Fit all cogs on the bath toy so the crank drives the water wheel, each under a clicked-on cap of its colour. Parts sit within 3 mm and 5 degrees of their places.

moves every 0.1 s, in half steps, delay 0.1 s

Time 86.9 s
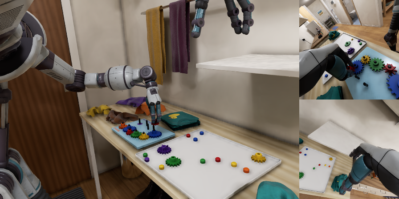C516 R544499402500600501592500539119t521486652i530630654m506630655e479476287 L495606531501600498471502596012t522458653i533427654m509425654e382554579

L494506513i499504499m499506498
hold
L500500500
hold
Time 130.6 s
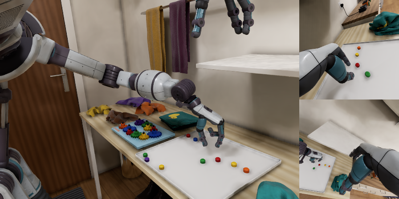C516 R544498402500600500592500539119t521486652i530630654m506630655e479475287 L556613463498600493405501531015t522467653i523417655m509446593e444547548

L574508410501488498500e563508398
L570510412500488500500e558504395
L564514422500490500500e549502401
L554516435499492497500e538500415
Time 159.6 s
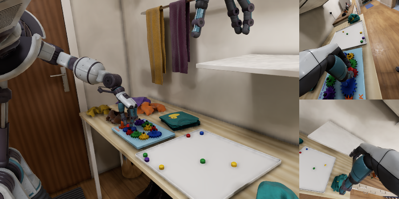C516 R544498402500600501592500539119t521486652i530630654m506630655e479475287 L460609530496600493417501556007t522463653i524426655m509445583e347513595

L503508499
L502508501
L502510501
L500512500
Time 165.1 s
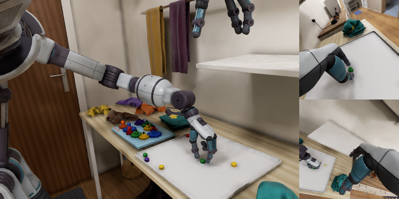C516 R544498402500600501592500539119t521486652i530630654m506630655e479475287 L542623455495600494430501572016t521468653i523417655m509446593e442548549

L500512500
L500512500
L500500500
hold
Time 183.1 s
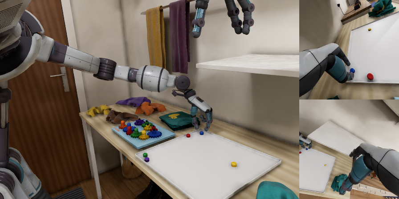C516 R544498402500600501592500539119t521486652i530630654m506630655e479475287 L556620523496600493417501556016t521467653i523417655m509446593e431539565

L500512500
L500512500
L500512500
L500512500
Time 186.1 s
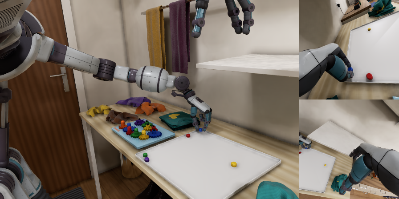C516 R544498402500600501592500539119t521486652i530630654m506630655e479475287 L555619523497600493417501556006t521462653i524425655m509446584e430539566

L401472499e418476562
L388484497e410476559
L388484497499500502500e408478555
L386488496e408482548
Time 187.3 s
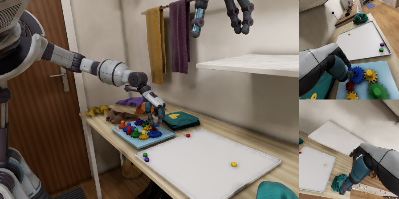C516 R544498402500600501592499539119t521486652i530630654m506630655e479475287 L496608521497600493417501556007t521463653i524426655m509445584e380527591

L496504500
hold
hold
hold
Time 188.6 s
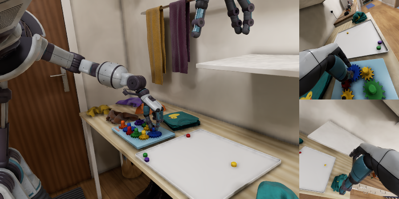C516 R544498402500600501592500539119t521486652i530630654m506630655e479475287 L494613520496600493417501556006t522462653i524426655m509445584e379528591

hold
L500500500
hold
hold
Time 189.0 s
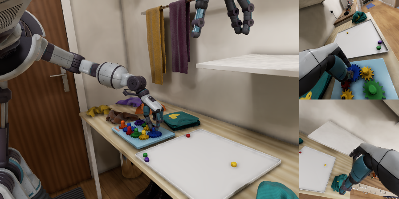C516 R544499402500600500592500539119t521486652i530630654m506630655e479475287 L494613520496600493417501556006t522462653i524425655m509445584e380528591

hold
hold
hold
L499500502t500497500i500503499
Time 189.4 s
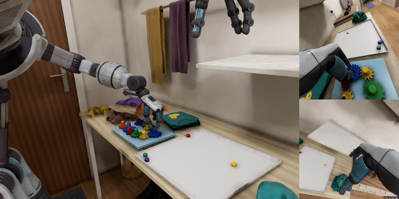C516 R544498402500600501592500539119t521486652i530630654m506630655e479475287 L494613520496600493417501556006t522462653i524425655m509445584e380528591

Lt500499500i500501500
L500498500t500500499i500499500
L500498500t500501500
L500496500t500501500i500499500
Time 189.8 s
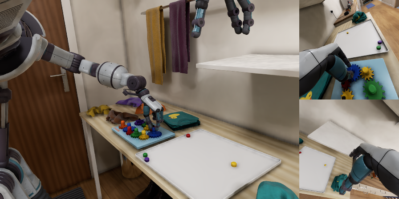C516 R544498402500600501592500539119t521486652i530630654m506630655e479475287 L494613520496600493417501556008t522463653i524424655m509445584e379528591

L500494500t500501500
L503484499t500503500i499497500
L507476500500496500500t500506500i499493499m500500502
L527476498500484500500t500504500m500500503
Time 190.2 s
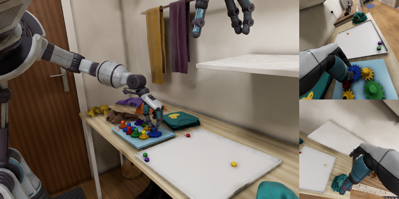C516 R544498402500600501592500539119t521486652i530630654m506630655e479475287 L494610520496600493417501556011t522465653i523422655m509445584e379528591

L547486497500472500500m500499504
L554494497500466500500t500499500m500499504
L550500499503464499500m500500503
L544504497503462499500m500500503
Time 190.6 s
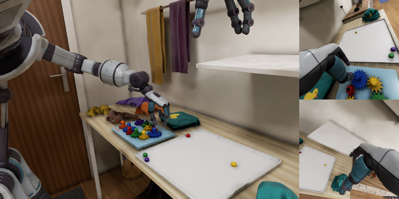C516 R544499402500600500592500539119t521486652i530630654m506630655e479475287 L503608520497600492408500539017t522468653i523416654m509444588e383529590

L540508497501462498500
L539508499501462498500m500500502
L537510498501462498500
L537510498501462498500m500501502e527532479
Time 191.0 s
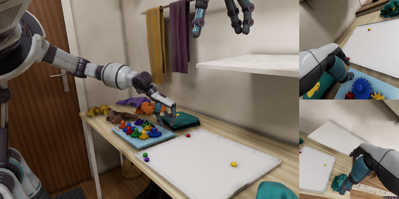C516 R544498402500600500592500539119t521486652i530630654m506630655e479475287 L512609520499600492401500514016t522467653i523416654m509445591e388535587

L537512498501462498500
L539512499503462499500
L538514496503464499500
L538512496501464498500
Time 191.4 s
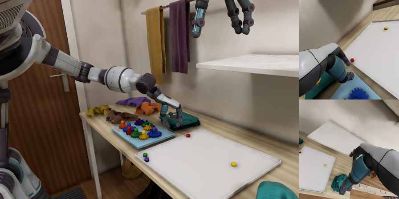C516 R544498402500600500592500539119t521486652i530630654m506630655e479475287 L519611519501600492401500487016t522467653i523416654m509446593e394542582

L539514499501462498500
L542514498502462501500
L545516496502462501500e552530460
L548520495503464499500
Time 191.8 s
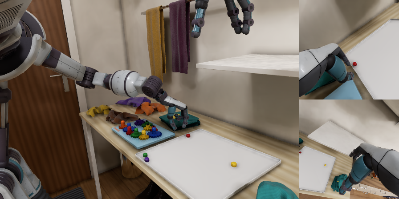C516 R544498402500600500592500539119t521486652i530630654m506630655e479475287 L528614519503600492408500462016t522467653i523416654m509446593e402550575

L548524495503468499500
L538526496502476501500
L524522499500486500500
L510512499
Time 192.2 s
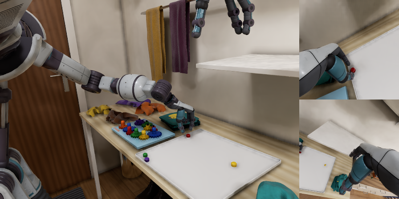C516 R544499402500600500592500539119t521486652i530630654m506630655e479475287 L537619518504600494417500444016t522467653i523416654m509446593e412556567

hold
L500500500
hold
hold
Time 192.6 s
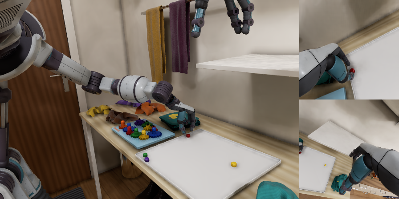C516 R544498402500600500592499539119t521486652i530630654m506630655e479475287 L537620518505600494418500443016t522467653i523416654m509446593e413557565

L500504500
L500508500
L500512500
L500512500
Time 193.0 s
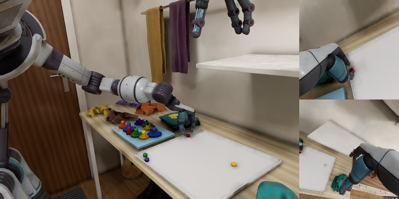C516 R544499402500600501592500539119t521486652i530630654m506630655e479475287 L537621518504600494418500443016t522467653i523416654m509446593e413557565

L500512500
L500512500
L501512498
L500512500
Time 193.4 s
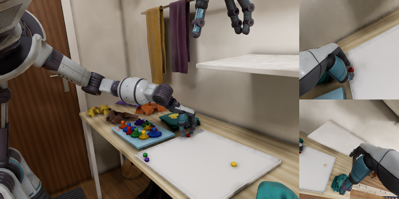C516 R544498402500600501592500539119t521486652i530630654m506630655e479475287 L537623518505600494418500443016t522467653i523416654m509446593e413558564

L500510500
L500510500
L500512500
L500500500i500499500
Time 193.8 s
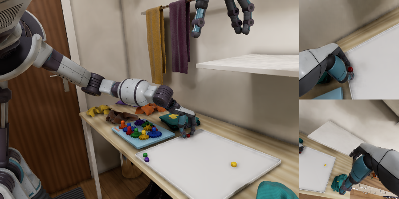C516 R544498402500600501592499539119t521486652i530630654m506630655e479475287 L538625518505600494418500443016t522467653i523417654m509446593e412559564

Lt500497500i500503500m500500499
L500500500t500496499m500501496
hold
Lt500497500i500503500m500500496
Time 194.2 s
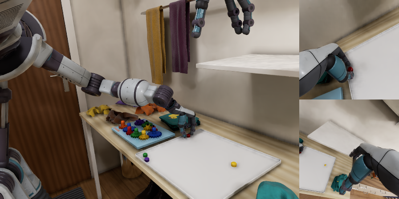C516 R544499402500600501592500539119t521486652i530630654m506630655e479475287 L538625518505600494418500443011t522464652i523419654m509446590e412559564

Lt500499500m500500496
Lt500503501i500499500m499499504
Lt499500501i500502500
Lt499498501i500503501
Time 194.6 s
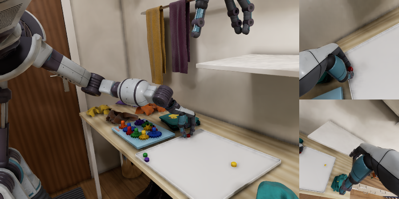C516 R544498402500600501592500539119t521486652i530630654m506630655e479475287 L537625518505600494418500443011t522464653i523420654m508446590e412559564

Lt500496500m500500502
Lt500499500i500501500
Lt501494499i501506498m500500499
Lm500501496
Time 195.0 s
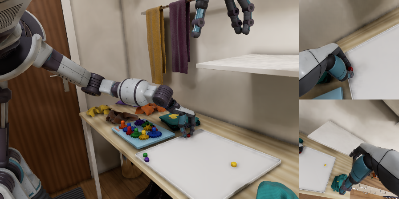C516 R544498402500600501592500539119t521486652i530630654m506630655e479475287 L537625518505600494418500443007t521462653i523422655m508446593e412559564

L500498500
L500494500m500500496
L500482500m500500496
L497470501m500500496
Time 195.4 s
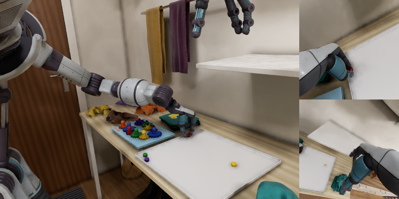C516 R544498402500600501592500539119t521486652i530630654m506630655e479475287 L537624518505600494418500443005t521461653i524424655m508446588e412559564

L481458507
L461452513m500499497
L434458525e448474545
L413468532e429472552
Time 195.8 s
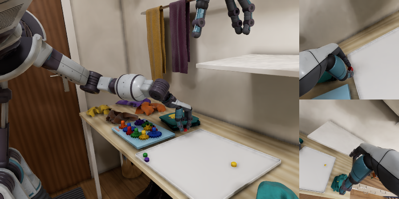C516 R544499402500600501592500539119t521486652i530630654m506630655e479475287 L532615520505600494418501443006t521461653i524424655m508445584e409556567

L400480538502500501500e414472552
L398484537e409472546
L401482536e408468543
L402484535e409464542
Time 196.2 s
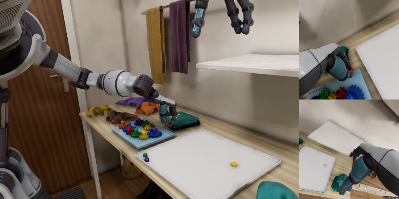C516 R544498402500600501592499539119t521486652i530630654m506630655e479475287 L512610527505600495418502443006t521461653i524424655m508445583e393551578

L411490531e418464535
L426494526e431468527
L449498520e452476516
L469506511e470488509
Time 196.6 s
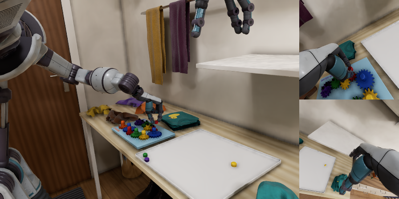C516 R544498402500600501592499539119t521486652i530630654m506630655e479475287 L495608533505600495418501443006t521461653i524424655m508445583e376544585

L488506504e488494504
hold
hold
hold
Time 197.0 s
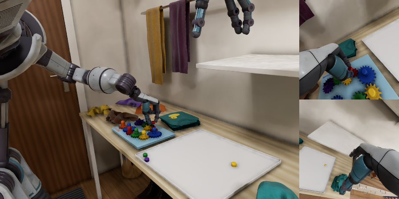C516 R544498402500600501592500539119t521486652i530630654m506630655e479475287 L493609534505600495418501443006t522461653i524424655m508445583e372542586

hold
L499504502
L501508503
L501512503
L500512500
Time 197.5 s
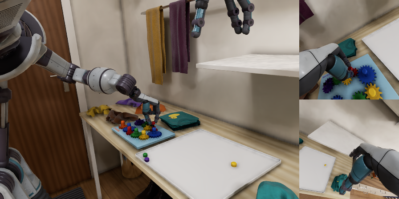C516 R544498402500600501592500539119t521486652i530630654m506630655e479475287 L493610534505600495418501443006t522461653i524424655m508445583e372542586

L498512499
L500510500
L500510500
L500512500
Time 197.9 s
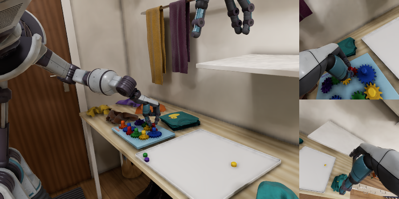C516 R544498402500600501592500539119t521486652i530630654m506630655e479475287 L493612534505600495418501443006t522461653i524424655m508445583e372543585

hold
L500504500
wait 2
L500502500t500497499i500502499
L500500500t500499500i500501500
Lt500501500i500499500
hold
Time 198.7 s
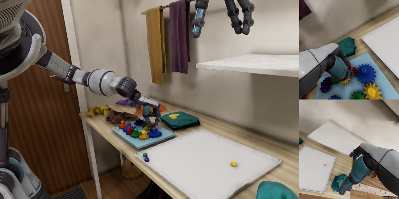C516 R544499402500600501592500539119t521486652i530630654m506630655e479475287 L493613534505600495418501443007t521461653i523422655m508445583e372544585

L500498500t500501500i500499500
L500494500t500502500i500499500
L501482498t500505500i499495500
L508472491t500505500i499495500m500501504
L529472469m500502505
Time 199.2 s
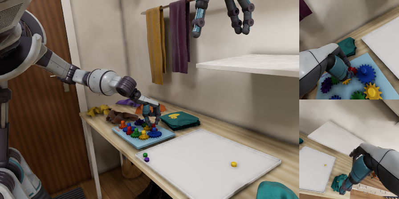C516 R544498402500600501592500539119t521486652i530630654m506630655e479475287 L493612534505600495418501443011t521464653i523420655m508445583e372543585

L551482442500502500500i500499500m500501505e569528478
L569492421m500501504e591540465
L578498412500504500500m500500503e600544455
L580504409500504500500m500500503e603544447
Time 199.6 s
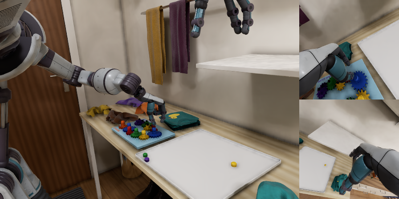C516 R544498402500600500592500539119t521486652i530630654m506630655e479475287 L501608524505600494417501444015t521467653i523416655m508447589e383548581

L579508410500504500500m500499502e599540442
L577510409500506500500m500499502e596536438
L577510409501506498500e591532435
L577512409501506498500m500499501e591528432
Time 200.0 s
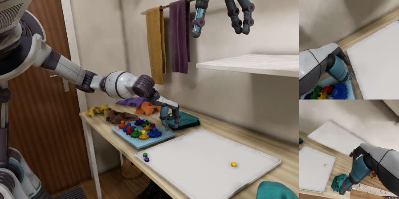C516 R544498402500600500592499539119t521486652i530630654m506630655e479475287 L518609506504600494415500447015t521467653i523416655m509447592e404556570

L579510410501506498500e587522430
L579512410500506500500e584518428
L578510412498506499500e582514424
L578510412e578510422
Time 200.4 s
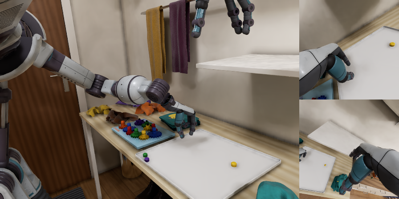C516 R544498402500600500592500539119t521486652i530630654m506630655e479475287 L534612487504600494413500450015t521467653i523417655m509446593e423561555

L576512411499504497500e575506420
L577512409501506498500e573502416
L578512412501506498500e570498412
L578512412e567496410
